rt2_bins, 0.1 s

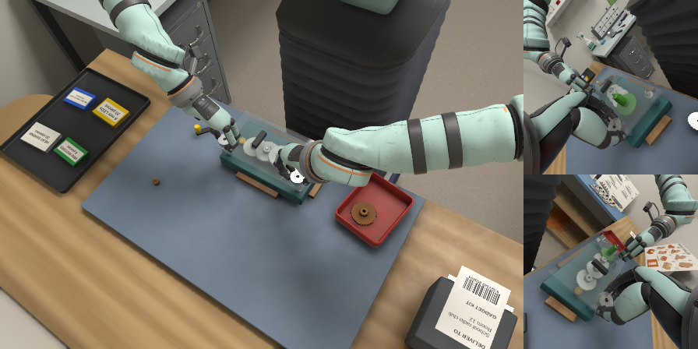R 431 -80 917, 0 -1 -100, 9 100 -1, 20, tips 13 23 104, 18 56 105, 3 55 105. L 430 89 917, 1 0 -100, 12 99 0, 19, tips 14 -23 105, 18 -56 105, 2 -54 106. Base. Camera 734 284 1558, -37 -34 -86, -55 83 -10

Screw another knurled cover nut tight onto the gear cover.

0 127 129 128 128 128 103 239 128 128 128 128 128 128 128 128 128 128 128 128 127 128 105 241 128 128 128 128 128 128 128 128 128 128 128 128
